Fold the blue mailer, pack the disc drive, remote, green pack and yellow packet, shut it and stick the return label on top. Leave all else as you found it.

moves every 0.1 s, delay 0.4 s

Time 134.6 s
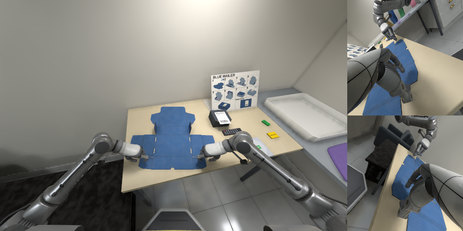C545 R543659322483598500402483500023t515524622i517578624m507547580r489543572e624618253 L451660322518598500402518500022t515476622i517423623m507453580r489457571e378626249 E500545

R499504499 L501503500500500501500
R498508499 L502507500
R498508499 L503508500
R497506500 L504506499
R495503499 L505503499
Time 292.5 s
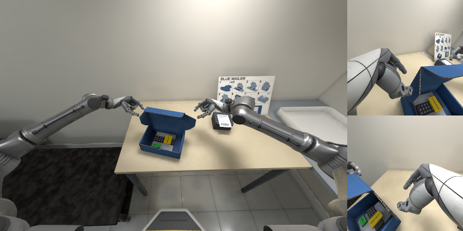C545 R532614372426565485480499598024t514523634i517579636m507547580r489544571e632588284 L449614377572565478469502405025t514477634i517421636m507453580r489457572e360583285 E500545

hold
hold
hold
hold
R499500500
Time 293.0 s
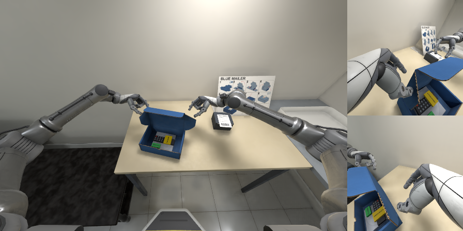C545 R527614374432568471461500592026t514521634i517581636m507547580r489544571e627582295 L455614378564567464450500413027t514479634i517419636m507453580r489457572e369584296 E500545

R499500500 L500499499
L500499499
hold
hold
R511490502500502500500t501504500i500496500 L489493503
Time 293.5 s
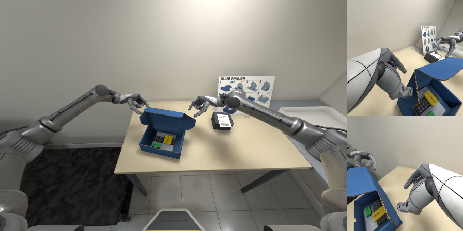C545 R526614374432568471461500592027t514521634i517581636m507547580r489544571e627582296 L455614379564567464451500413027t514479634i517419636m507453580r489457572e369584296 E500545

R521482504500505501500t501505500i500494500 L478488504501499501500
R520486500500509502500t501505500 L477493492502497503500
R514494494499513503500t501504500i500494500 L480504476502495505500
R511498490499515503500t501504500i500495500 L483514463503492507500
R509499490500515504500 L484519455503491509500
R509500490500515504500t500503500i500495499 L486521452503491509500
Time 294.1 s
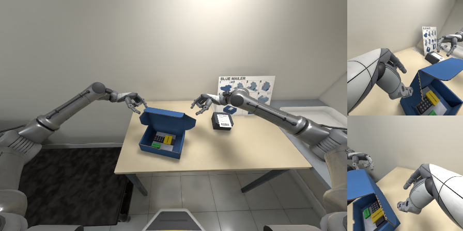C545 R531611376431567474464499593022t514524634i517577636m507547580r489544571e629580294 L450612380564568465451501413027t514479634i517419636m507453580r489457572e368583295 E500545

R509501490500516504500t501511498i501488497m500500497r500500498 L491522454503491508500
R509501491500516504500t500501500i499500500m499500500r500499500 L505521459502494505500
R509501491499516504500i499504501r500500501 L520521464501497503500
R509502491499516504500r500500501 L532522469
R508501492500515503500 L540521472500499501500
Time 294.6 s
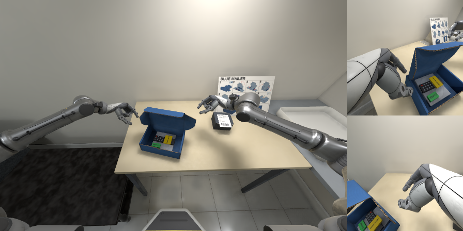C545 R537609374423563493490499600013t515530634i517570636m507547580r489544571e635584283 L440620362558578478465499406027t514479634i517419636m507453580r489457572e353577275 E500545

R505500495500509502500 L544517474501497503500
L543512477502496505500
L527505486502497503500
L510501495
L501500499500500500500
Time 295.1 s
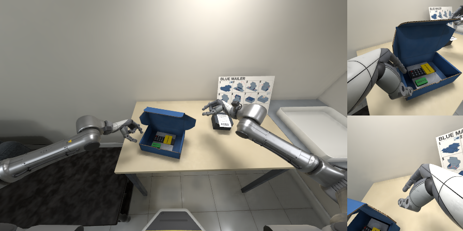C545 R542609370420558514517500598011t515531634i516569635m506547580r489543571e632602270 L449631345554582483471500404027t514479634i517419636m507453580r489457572e354589264 E500545

hold
hold
hold
R501499498
L499498498
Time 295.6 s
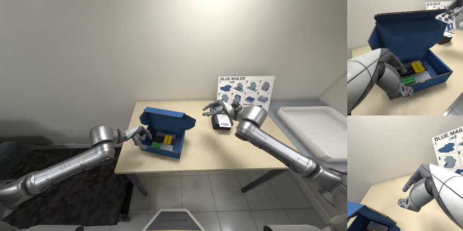C545 R542609370420557518522500597012t515531634i516570636m506547581r489543571e631603269 L463635337551585488476500403027t514479634i517419636m507453580r489457572e362604263 E500545

R500499498
hold
Ri500501500
hold
Lt500501500i500499500m500500501
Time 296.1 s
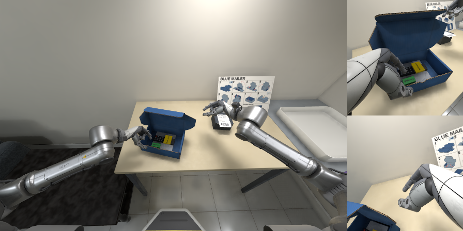C545 R542609370420557518522500597012t515531634i516570636m506547581r489543571e631603268 L463635337551585487476500403027t514479634i517419636m507453580r489457572e361604263 E500545

Lt499507501i501491501m499499512r500501505
Lt497518502i504480502m498491534r499499525
Lt496525500i505477500m499460550r498471553
Lt496523498i507480498m500444541r499441553
Li505489497m501453519r501441531
Lm501474502r501462506
Lm501486499r501480498
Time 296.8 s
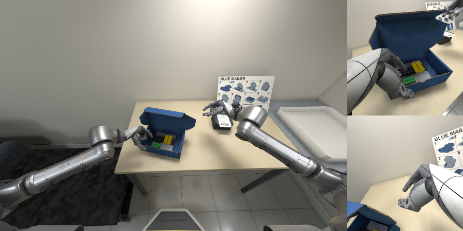C545 R542609370420557518522500597012t515531634i517570635m506547580r489543571e631603268 L463635337551585487476500403050t511492636i519403638m506449605r488459589e361604263 E500545

hold
Lt500498501i500496499m500502501r500499499
L501501499t501494500i500500499m500509500r500507500
L502504499t501491500i500504499m500512500r500511500
L501506499t502490501i500508500m500511500r500511500
